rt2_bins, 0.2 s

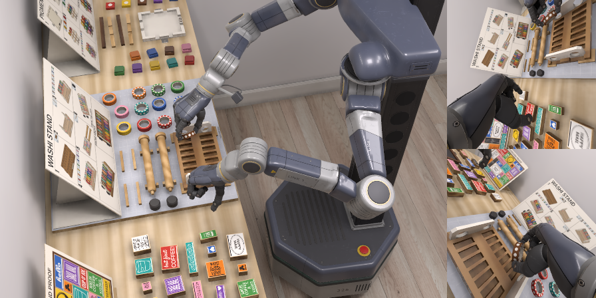R 539 88 111, 18 8 -98, 84 51 20, 25, tips 15 18 124, 16 73 125, 6 44 66, -10 40 59, -21 40 53. L 521 370 161, 22 26 -94, -75 66 0, 34, tips 15 -13 124, 15 -80 126, 6 -44 74, -10 -40 66, -21 -39 60. Base. Camera 567 1299 1476, -7 -64 -77, -99 13 -2

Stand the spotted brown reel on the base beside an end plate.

0 128 159 125 160 155 101 227 128 128 128 128 128 128 128 128 127 128 128 128 128 128 128 128 128 128 128 128 128 165 128 128 128 128 128 128 128 128 128 128 128 128 128 128 128 128 128 128
